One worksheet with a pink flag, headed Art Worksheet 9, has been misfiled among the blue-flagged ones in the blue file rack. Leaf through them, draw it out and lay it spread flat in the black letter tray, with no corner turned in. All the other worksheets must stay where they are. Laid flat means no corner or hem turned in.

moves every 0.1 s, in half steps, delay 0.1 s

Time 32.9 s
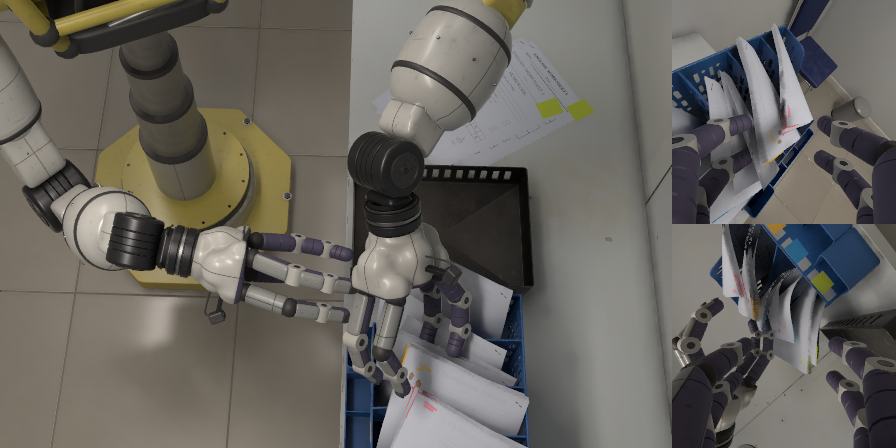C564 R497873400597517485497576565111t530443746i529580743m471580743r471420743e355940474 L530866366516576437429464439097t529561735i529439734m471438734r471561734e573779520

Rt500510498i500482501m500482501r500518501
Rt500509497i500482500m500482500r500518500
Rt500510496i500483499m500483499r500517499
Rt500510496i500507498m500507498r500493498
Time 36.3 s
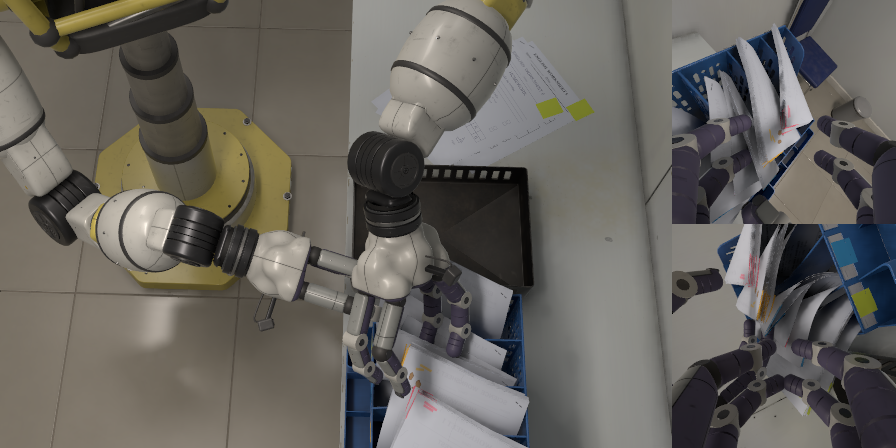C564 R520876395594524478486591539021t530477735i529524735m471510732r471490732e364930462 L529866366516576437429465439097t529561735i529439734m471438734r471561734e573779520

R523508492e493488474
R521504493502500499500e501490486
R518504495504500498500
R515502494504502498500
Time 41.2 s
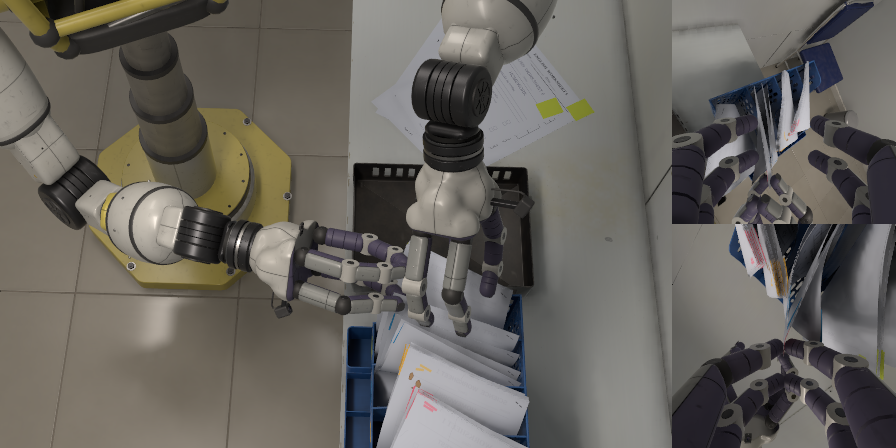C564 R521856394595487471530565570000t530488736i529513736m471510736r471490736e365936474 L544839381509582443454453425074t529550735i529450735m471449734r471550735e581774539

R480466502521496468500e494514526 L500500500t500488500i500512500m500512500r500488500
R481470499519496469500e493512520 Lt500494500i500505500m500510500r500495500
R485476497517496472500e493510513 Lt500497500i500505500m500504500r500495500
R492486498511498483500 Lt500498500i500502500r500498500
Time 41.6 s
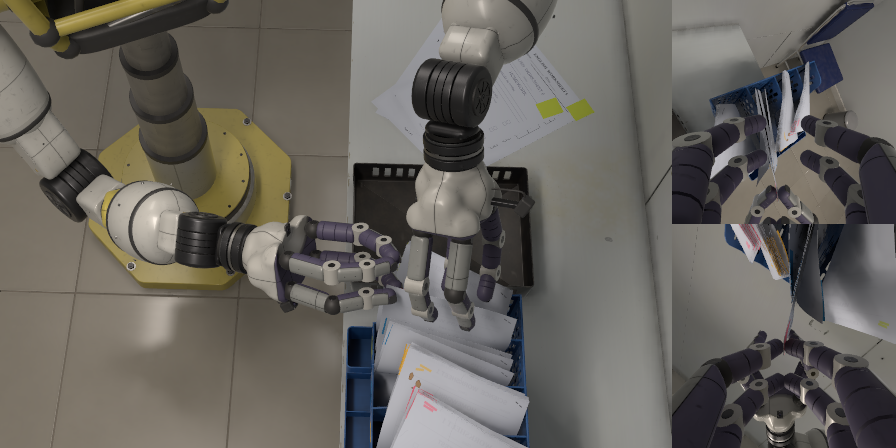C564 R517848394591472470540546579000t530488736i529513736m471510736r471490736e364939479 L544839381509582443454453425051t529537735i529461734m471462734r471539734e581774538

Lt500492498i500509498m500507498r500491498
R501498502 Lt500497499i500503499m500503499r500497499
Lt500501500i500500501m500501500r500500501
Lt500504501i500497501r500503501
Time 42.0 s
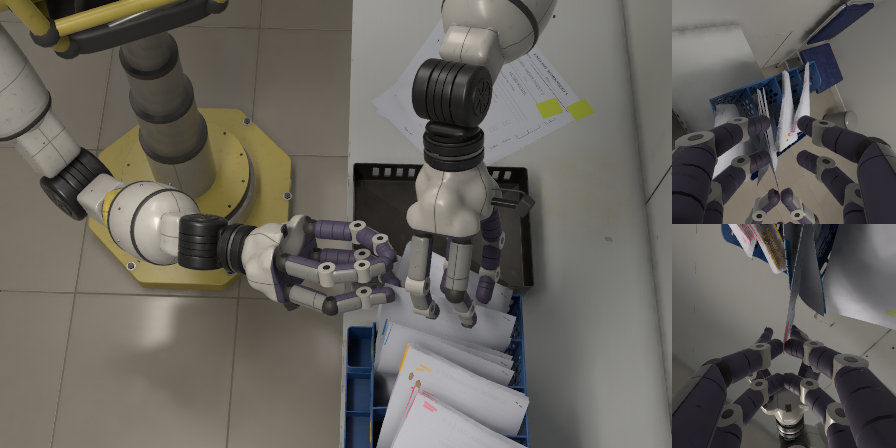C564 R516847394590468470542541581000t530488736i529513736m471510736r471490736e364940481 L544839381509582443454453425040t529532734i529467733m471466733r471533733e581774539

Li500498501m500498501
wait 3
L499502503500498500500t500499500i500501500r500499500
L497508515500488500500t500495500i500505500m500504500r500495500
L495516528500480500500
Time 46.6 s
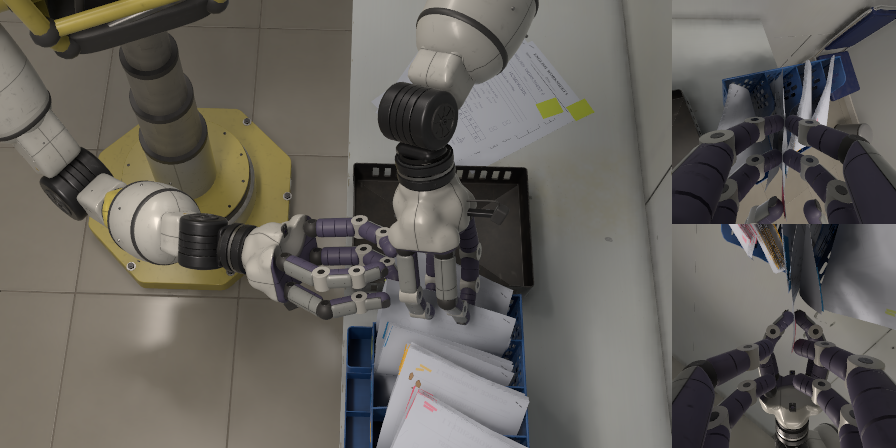C564 R516847394590468470542542581028t530473734i529527734m471526734r471474734e364940481 L542853384518584449463457417000t529513735i529488735m471486735r471510736e577772533

R464512513
R452518513 L499488503
R448520510 L499472503e499496503
R451518506499498498500 L499452503e496488505
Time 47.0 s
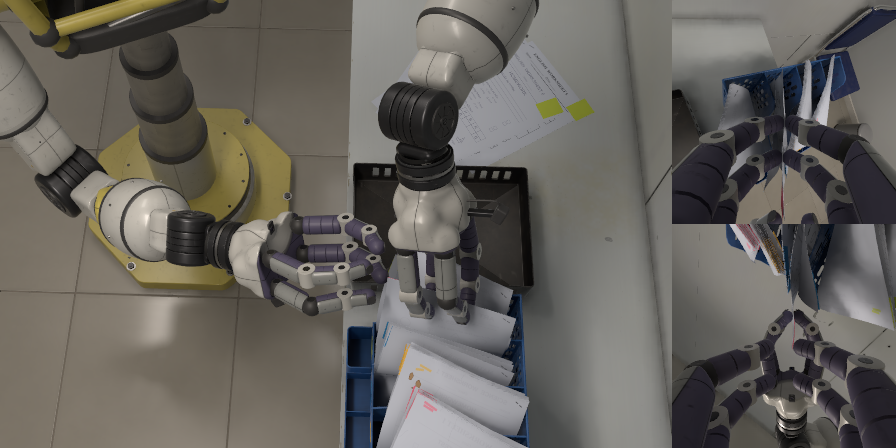C564 R511849396590468470542541581027t530474734i529527734m471526734r471474734e359943484 L541853384518584449463457418000t529513735i529488736m471486735r471510736e577772533

R454516503 L501442502e491482505
R463512500 L500428500502502499500e489476506
R474510498 L500420500502504499500e489476506
R487504498 L500416500500504500500e488476507
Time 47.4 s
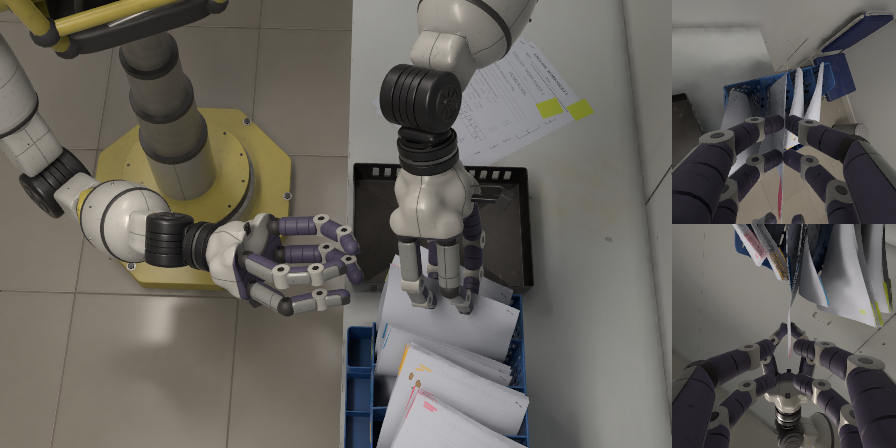C564 R500853397590468470542541581027t530474734i529527734m471526734r471474734e350947485 L541841385518584449462458418000t529513735i529488735m471486735r471510736e576769535

L502420499500504500500e488478507
L502448499500502500500
L502478499
hold
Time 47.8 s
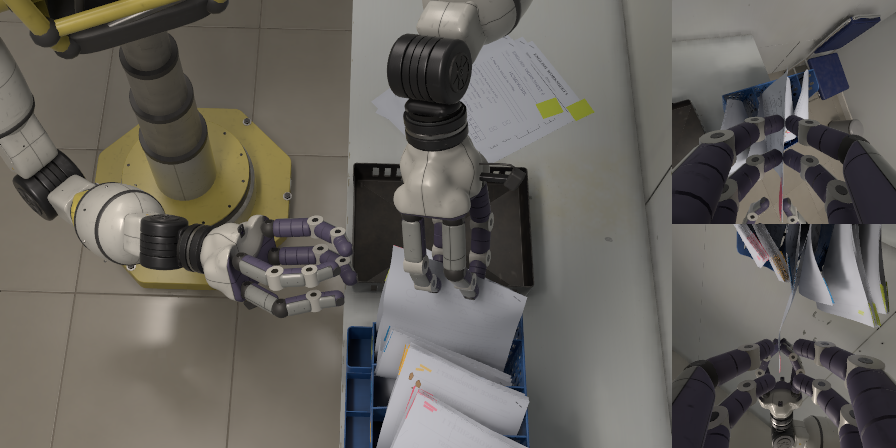C564 R498853397590467470542541581027t530474734i529527734m471526734r471474734e347947484 L542826385516584448460458419000t529513735i529488735m471486735r471510736e574765536

hold
hold
hold
hold
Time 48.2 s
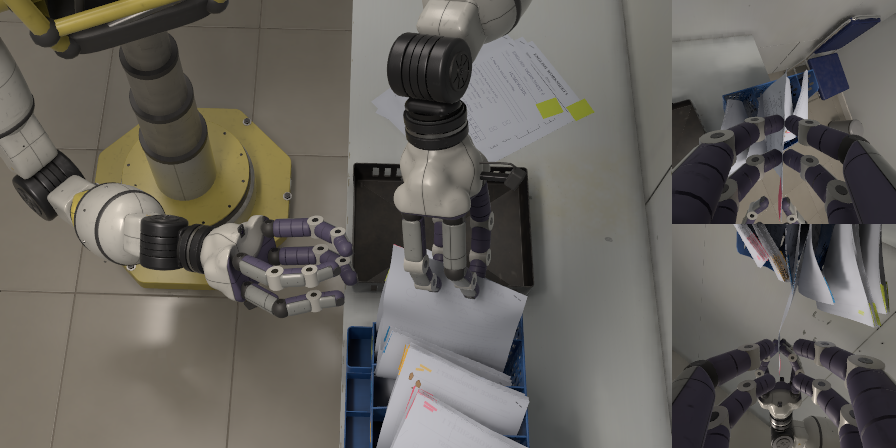C564 R498853397590467470542541581027t530474734i529527734m471526734r471474734e347947484 L541825385516584448460458419000t529513735i529488735m471486735r471510736e574764536

hold
hold
R492504498499498510500 L501458502500504500500
R485508494499494519500 L501418502502506499500e485478502
R480506493499492523500 L498390505504508498500e478472498
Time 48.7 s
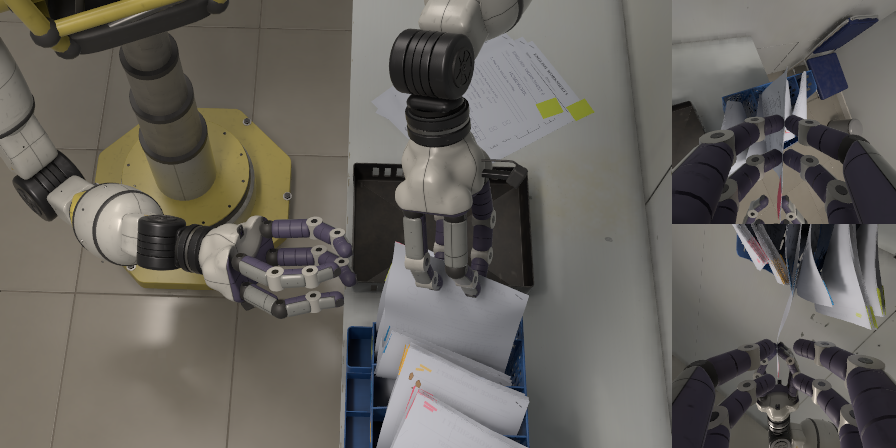C564 R497854397591471471539543581027t530474734i529527734m471526734r471474734e347947484 L542820385515584448459458419000t529513735i529488735m471486735r471510736e574764537

R483508494498494526500 L497396504504508498500e477472495
R485512490498494526500 L505398504504510498500e476470497
R484510493498492526500 L506398511504512498500e476470497
R483510494498492526500 L504394516504516495500e477472499
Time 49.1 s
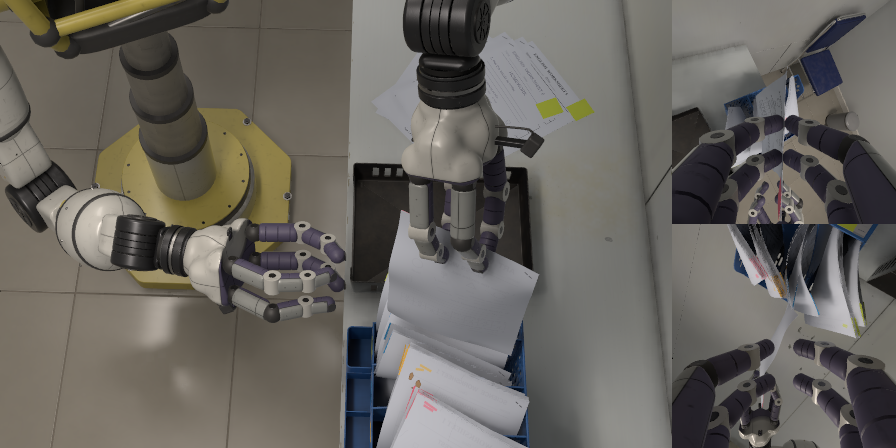C564 R494857395596487476527550582027t530474734i529527734m471526734r471474734e345945476 L542798386513585449453460421000t529513735i529488735m471486735r471510736e569758536

R483508494498494526500 L506408524505518493500e483482498
R486510492498494526500 L514438538506524490500e501494511
R486508492498492526500 L519470551509530488500
R484508493498492526500 L523490558509532488500
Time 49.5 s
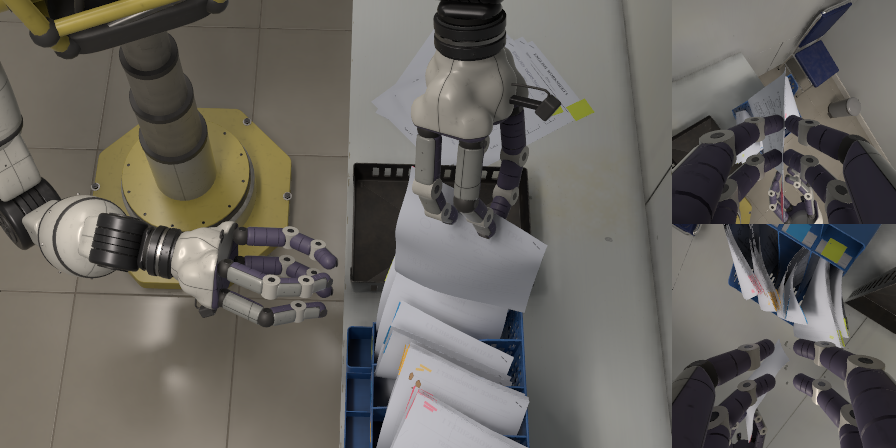C564 R491860394598504480514555583027t530474734i529527734m471526734r471474734e342940464 L543782393509587451439466429000t529513735i529488735m471486735r471510736e567754537

R485508494499492523500 L522498561511534487500
R491504496499496514500 L522502561511534487500
L521502559511534487500e524514528
L522502561511532487500e522514524
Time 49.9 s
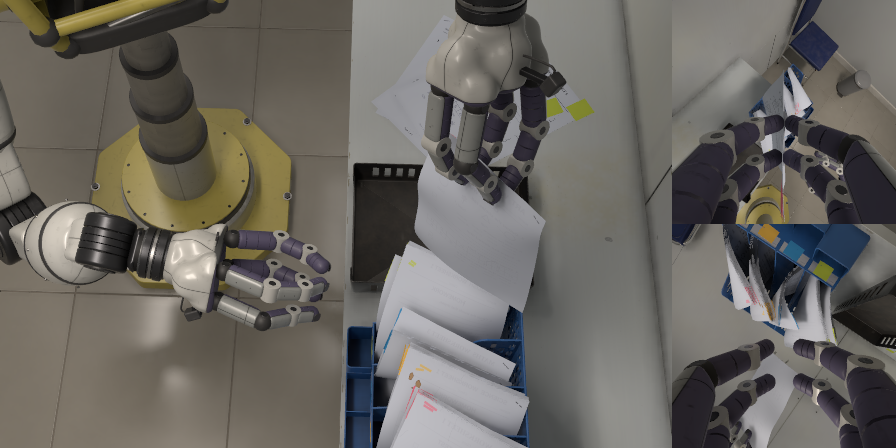C564 R488862393597517484504556582027t530474734i529527734m471527734r471474734e339933453 L548781405506589455420477444000t529513735i529488735m471486735r471510736e572756545

L521504564513534486500e521512525
L523516567513532486500e523514533
L525530571512532484500e529520541
L531548572511528483500e537530550
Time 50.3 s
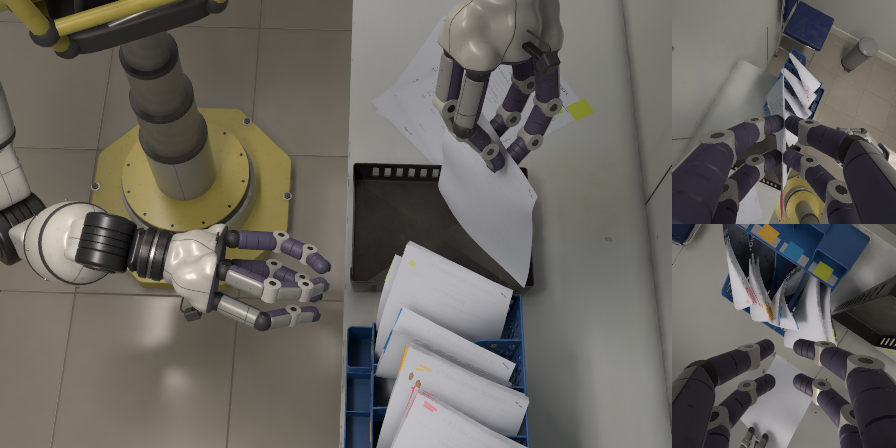C564 R488862393597517484504557582027t530474734i529527734m471527734r471474734e339933452 L552783419505591460407489464000t529513735i529488735m471486735r471510736e578759552

L532560574508526482500e541536557
L529568573508526482500e540542560
R500502500 L530572575507526480500e539544563
L528574567508522482500e536546558
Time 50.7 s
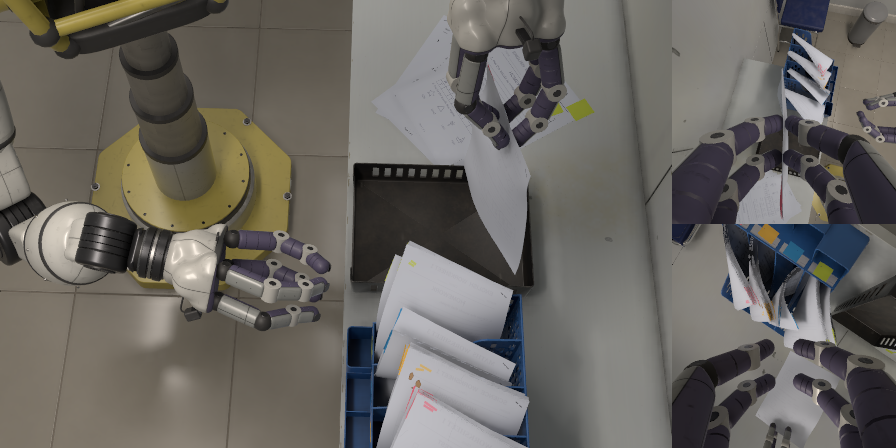C564 R488862393597517484504557582027t530474734i529527734m471527734r471474734e339933452 L558793432510592461402502480000t529513735i529488735m471486735r471510736e586767565

L524578560506520483500e532546553
L518590545507516484500e528546542
L512598530506510485500e523542529
L505604518506508485500e518536520
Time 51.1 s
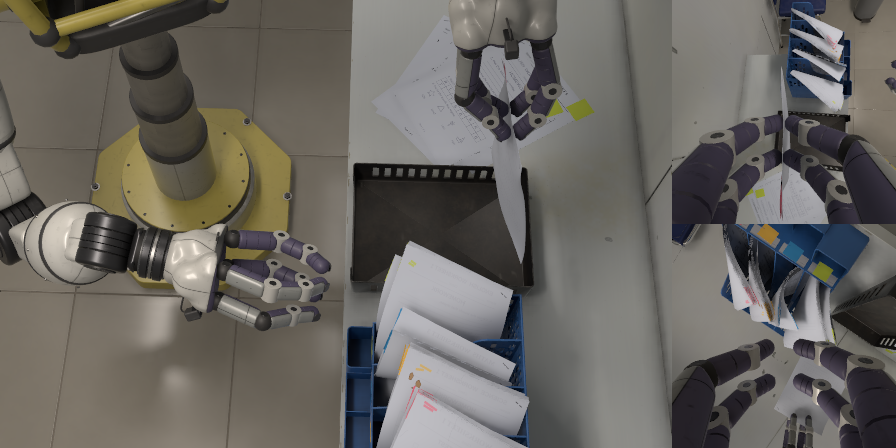C564 R488862394597517484504557582027t530474734i529527734m471527734r471474734e339933452 L564812445518591462402518496000t529513735i529488735m471486735r471510736e593777577

L502602515504506486500e516534516
L502602515502506487500e515536515
L502596515502506487500e514534513
L500564509502504492500
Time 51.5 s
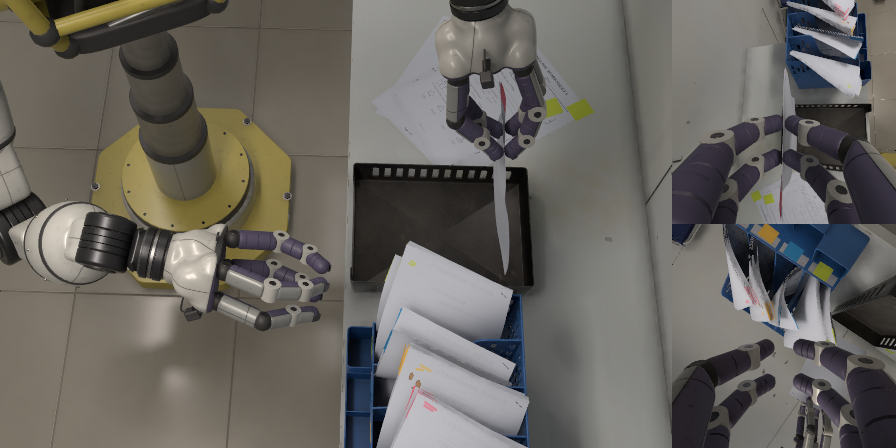C564 R488862394597517484504557582027t530474734i529527734m471527734r471474734e339933452 L565834448526589462404529501000t529513735i529488735m471486735r471510736e597784581

L499518503
L498498501
hold
hold
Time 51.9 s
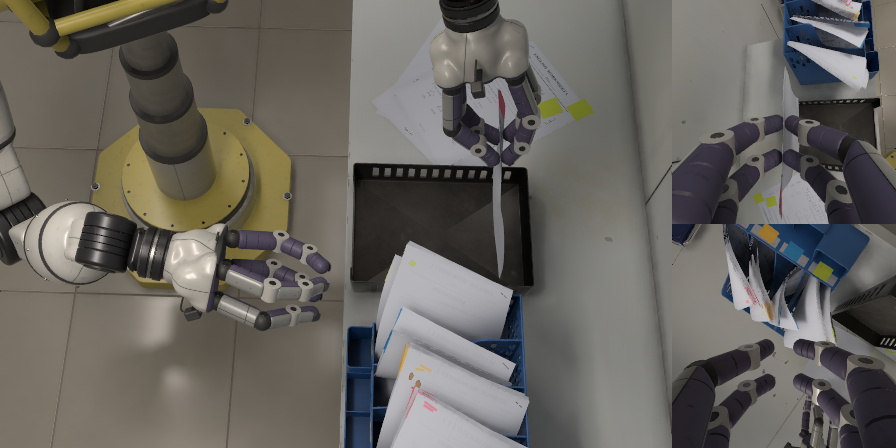C564 R488862394597517484504557582027t530474734i529527734m471527734r471474734e339933452 L565838449528588462405532502000t529513735i529488735m471486735r471510736e598787582

hold
hold
hold
hold
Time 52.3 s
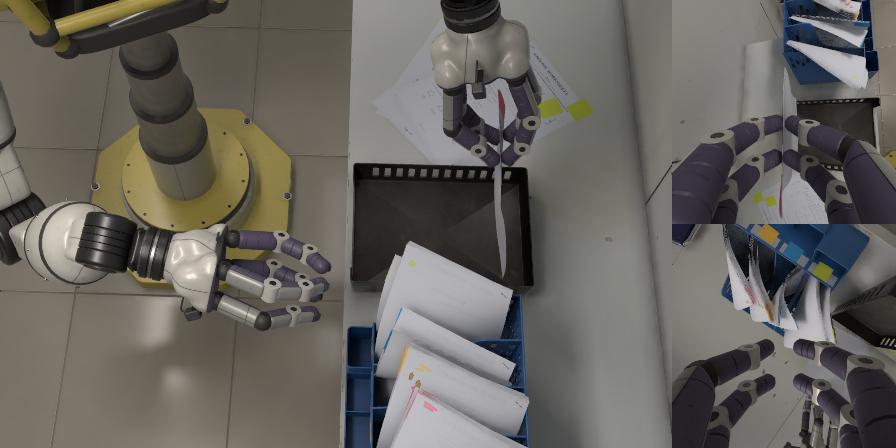C564 R488862393597517484504557582027t530474734i529527734m471527734r471474734e339933452 L565839449528588462405531502000t529513735i529488735m471486735r471510736e598787582

hold
hold
hold
L502534499503498494500
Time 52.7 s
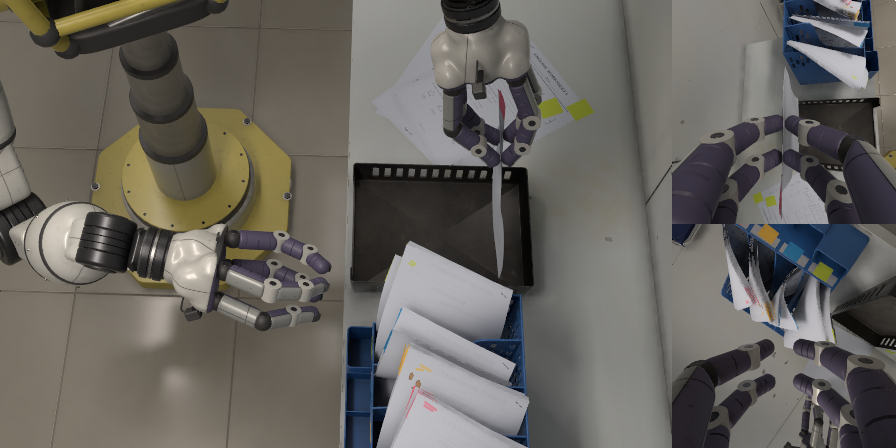C564 R488862393597517484504557582027t530474734i529527734m471527734r471474734e339933452 L565839449528588462405531502000t529513735i529488735m471486735r471510736e598787582

L502568499508498486500
L504590498510496481500e491484464
L505586497509496479500e487476459
L500570500506498478500e488482458
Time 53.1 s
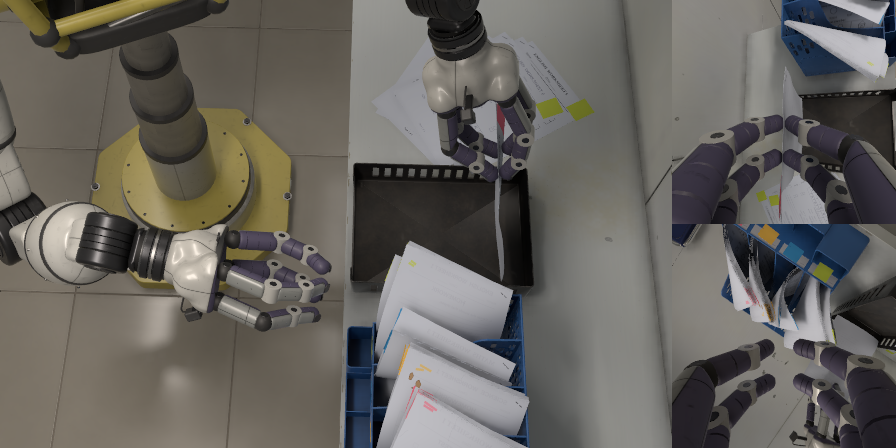C564 R488862393597517484504557582027t530474734i529527734m471527734r471474734e339933452 L566852449537587468408540501000t529513735i529488735m471486735r471510736e597786577

L489560501503500480500
L463550502500500484500
L435542502500500488500e472458440
L419542502e461446433
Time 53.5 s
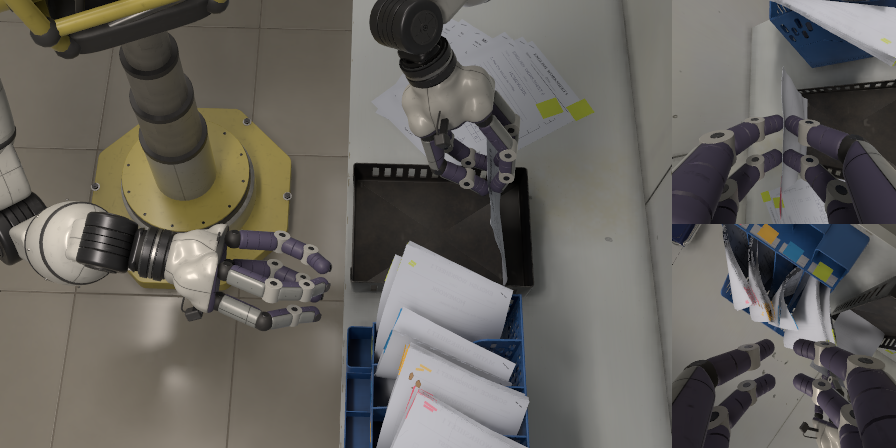C564 R488862394597517484504557582027t530474734i529527734m471527734r471474734e339933452 L562864449549582469414552501000t529513735i529488735m471486735r471510736e595782569

L418546500e462458432
L422554504e471482431
L426560502e477498433
L432566501e483508436
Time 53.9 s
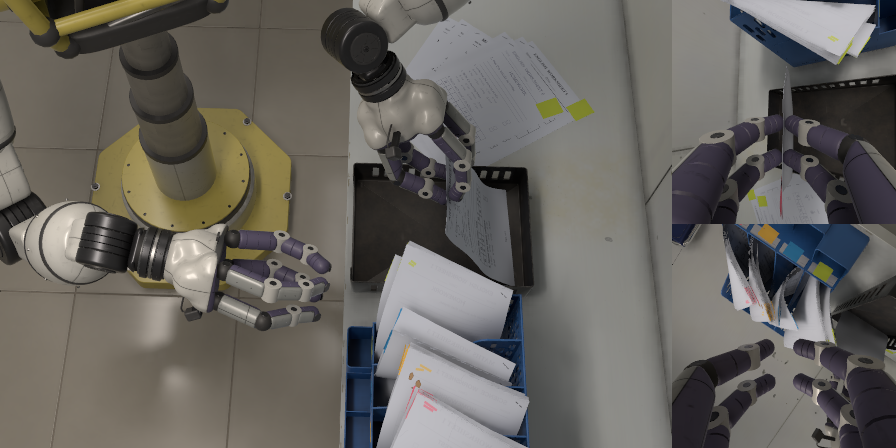C564 R488862393597517484504557582027t530474734i529527734m471527734r471474734e339933452 L546874450551580470416554501000t529513735i529488735m471486735r471510736e587774553

L437572503501502506500e485516440
L448576501500500509500e489522447
L455578502e493532449
L460582502501502506500
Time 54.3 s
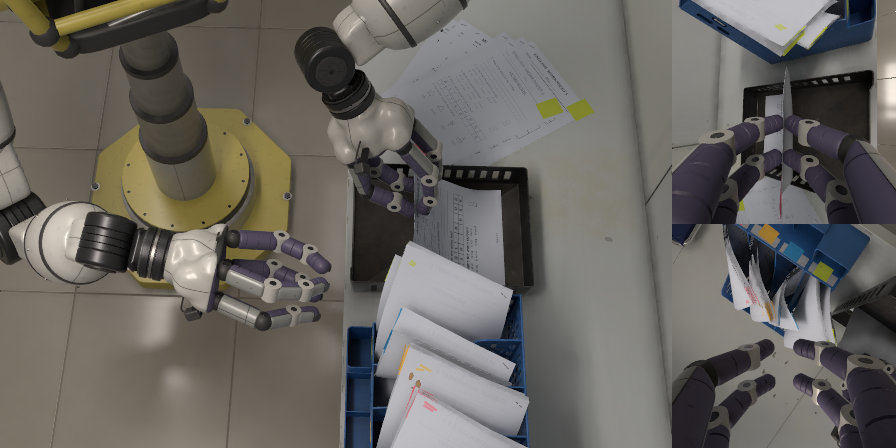C564 R488862394597517484504557582027t530474734i529527734m471527734r471474734e339933452 L533889450549582470414552501000t529513735i529488735m471486735r471510736e582776539

L463580500
L464576501501502506500e490536453
L467572502e496540459
L473564501499502507500e497538470
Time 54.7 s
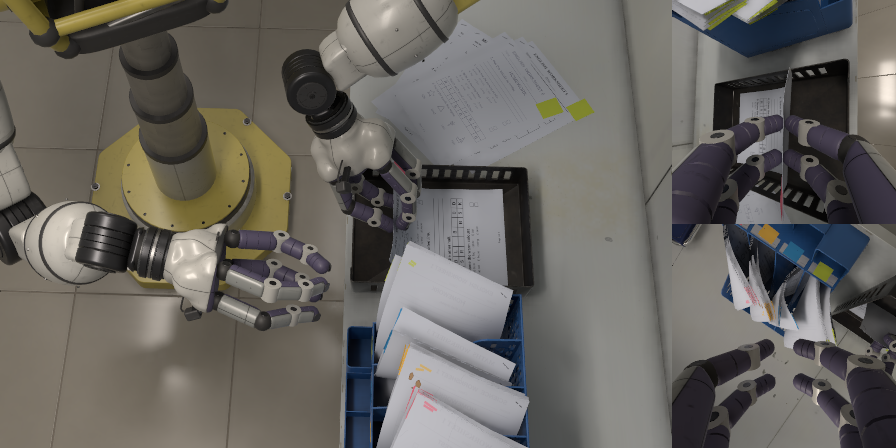C564 R488862394597517484504557582027t530474734i529527734m471527734r471474734e339933452 L526904450548583470414550501000t529513735i529488735m471486735r471510736e579783526

L476554502499502507500e499532478
L480542502e500526484
L488530500e500520488
L493518499
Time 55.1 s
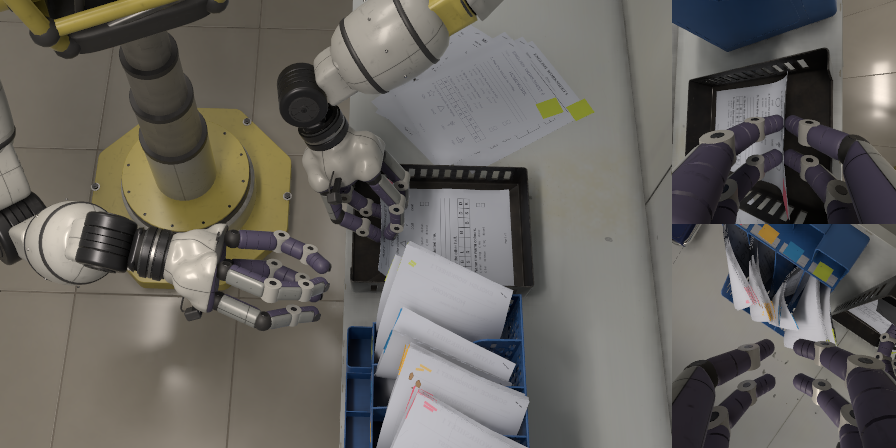C564 R488862393597517484504557582027t530474734i529527734m471527734r471474734e339933452 L521917450545584470412548502000t529513735i529488735m471486735r471510736e577789519

hold
hold
hold
hold
